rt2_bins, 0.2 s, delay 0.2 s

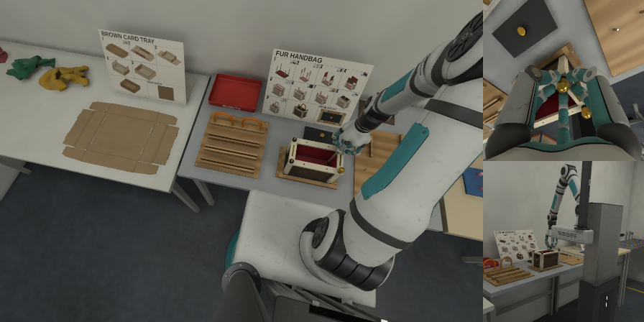R 483 -101 153, 0 0 -100, -100 -7 0, 28, tips 0 -22 146, 21 -6 146, 13 18 146, -13 18 146, -21 -7 146. Base. Camera -1 200 938, 38 9 -92, 24 -97 0

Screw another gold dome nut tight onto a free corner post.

0 127 128 128 128 128 208 210 128 128 128 128 128 128 128 128 128 128 128 128 128 128 128 128 128 128
